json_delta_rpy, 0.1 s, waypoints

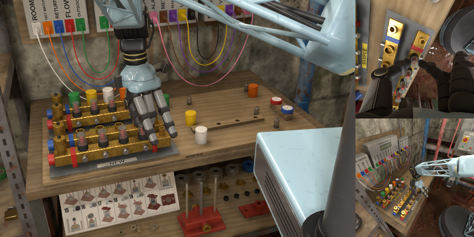R 606 422 113, -4 -3 -100, -86 -52 5, 16, tips 0 -21 176, 30 106 171, 0 18 177, -30 107 171. Camera -328 396 630, 88 -7 -48, -9 -100 -2

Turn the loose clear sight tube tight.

{"arm": {"position": {"x": -0.3, "y": -1.0, "z": 2.1}, "rotation": {"roll": 0.4, "pitch": 0.2, "yaw": -17.3}, "grip": 0.00, "thumb": {"thumb_x": 0.0, "thumb_y": 22.7, "thumb_z": -10.0}, "index": {"index_x": 0.0, "index_y": 3.4, "index_z": -2.4}, "middle": {"middle_x": 0.0, "middle_y": -30.8, "middle_z": -15.7}, "ring": {"ring_x": 0.0, "ring_y": 1.9, "ring_z": -0.6}}}
